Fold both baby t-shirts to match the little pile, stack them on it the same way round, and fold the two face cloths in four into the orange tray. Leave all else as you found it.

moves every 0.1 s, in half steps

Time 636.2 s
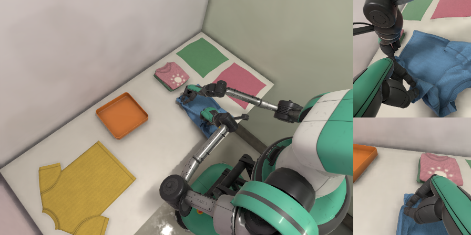C562 R529734398456585471445500583000t517537625i517551625m506545563r490543556l478542551e646699369 L557725365493600497530499405000t515460623i517446624m507455563r490457556l478458551e514685276

R511504508497500503500 L526512519499496504500
R510506507497500503500 L524512518
R509504506 L519510515500498503500
R506504506500500503500 L514508511e510498518
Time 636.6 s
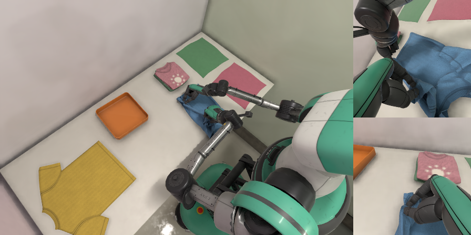C562 R531735400455584469445501583000t517537625i517551625m506545563r490543556l478542551e648699369 L561728369491600496532499405000t515460623i517446624m507455563r490457556l478458551e519686281

hold
hold
hold
hold
L500500500
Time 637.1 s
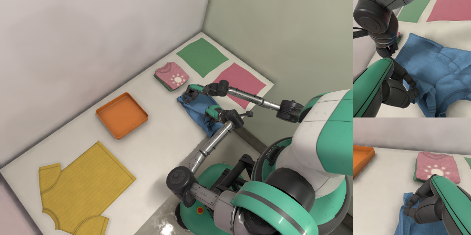C562 R531736400454583469445500583000t517537625i517551625m506545563r490543556l478542551e648699369 L562728370491599496532499405000t515460623i517446624m507455563r490457556l478458551e519686283

R501500501 L501502501499500501500
R503500503499500501500 L504504504
R504502504497500503500 L510506507500500503500
R507504504496500504500 L514508508500498503500
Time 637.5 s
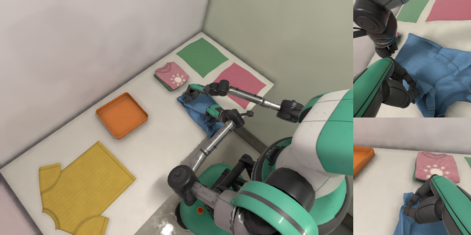C562 R531736401453582468445500583000t517537625i517551625m506545563r490543556l478542551e649699369 L563729371489599496532499405000t515460623i517446624m507455563r490457556l478458551e520686284

R507504504497502506500 L516510510500498503500
R509504506497502506500 L517514511500498503500
R507506507497500506500 L516516512501498504500
R509508508497500506500 L514516511500498506500
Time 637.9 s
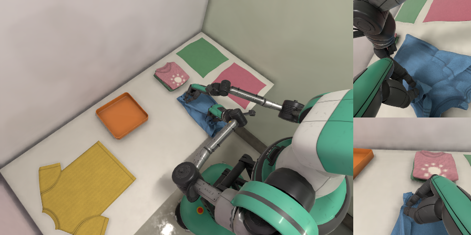C562 R533737402449580467445500584000t517537625i517551625m506545563r490543556l478542551e651699369 L567732373487599496534500406000t515460623i517446624m507455563r490457556l478458551e524687287

R510508507497500506500 L514518511
R509508506 L513520510499498504500
R507510504497500503500 L513520507
R507510504497500503500 L510520507
